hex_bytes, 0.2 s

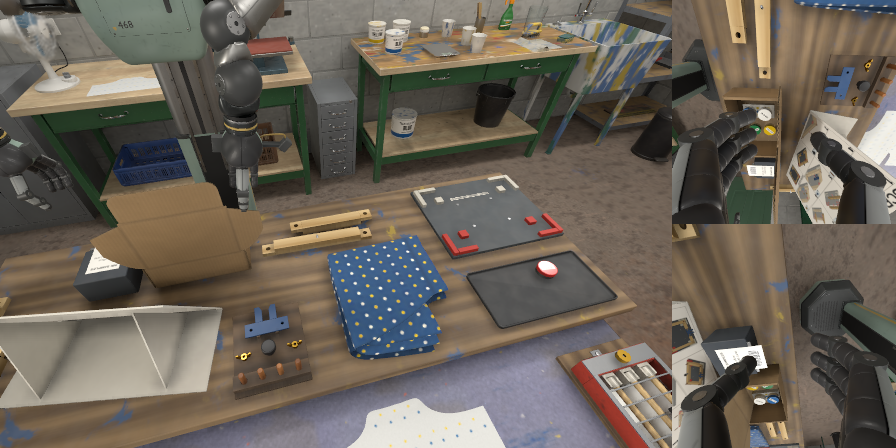R -720 514 631, 17 98 4, -19 0 98, 62, tips 0 -41 145, 23 39 147, 0 39 147, -23 39 147. L -205 444 546, -17 98 -4, 20 -1 -98, 62, tips 0 40 145, 23 -39 146, 0 -39 146, -23 -39 146. Base. Camera 717, -1 71 71, 100 1 0

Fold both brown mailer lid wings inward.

7FA8027FF80080080082E8008008008008008008008008008008008008067FE7FF8008008008148008008008008008008008008008008008008166DB867
